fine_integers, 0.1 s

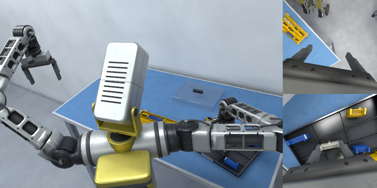R 216 -390 35, -9 15 -98, 85 53 0, 58. L 347 328 439, 0 0 -100, 0 100 0, 110. Base. Camera -566 -153 927, 82 8 -57, -2 -99 -17
21590,-39007,3495,-14506,-26097,-1259,5841,34700,32762,43947,-25,31410,-4,11000,0,0,0

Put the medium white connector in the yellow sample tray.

21655,-38979,5126,-14563,-26067,-1266,4850,34695,32765,43947,-26,31410,-5,11000,-3,0,0
